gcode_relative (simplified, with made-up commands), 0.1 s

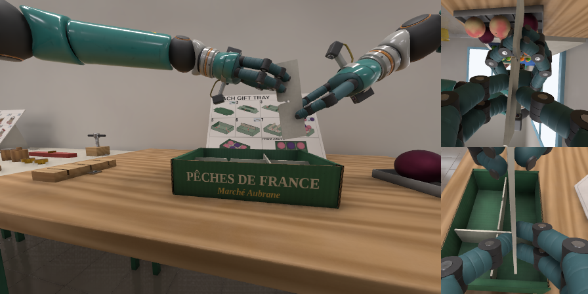R 532 -78 150, -7 82 -56, 99 12 5, 0, tips 0 -8 143, 12 6 146, -12 6 145. L 526 -33 212, 1 -94 -34, 100 1 0, 5, tips 0 10 143, 12 -12 146, -12 -12 145. Base. Camera 179 20 117, 97 21 -12, 21 -98 0

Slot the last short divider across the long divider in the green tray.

T1 G91 G1 X1.0 Y-4.0 Z0.9 A-0.8 B-1.2 C0.0 S0.0
T2 G91 G1 X-0.1 Y10.4 Z2.9 A0.1 B-0.5 C-0.5 S6.6
T2 M100 (thumb) 0.0 0.7 1.0
T2 M100 (index) 0.0 -1.6 0.3
T2 M100 (middle) 0.0 -1.2 0.3
